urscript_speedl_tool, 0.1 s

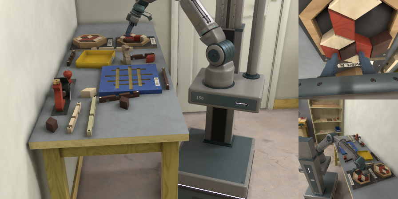R -143 588 2079, -43 90 -3, 6 0 -100, 46. Base. Camera 648, -1 45 89, 100 2 0

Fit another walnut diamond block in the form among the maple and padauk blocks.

speedl(in_tool([-0.004, -0.001, -0.006, 0.00, 0.00, 0.00]), a=5)
rq_move(149)
set_base([0.000, 0.000, 0.00])
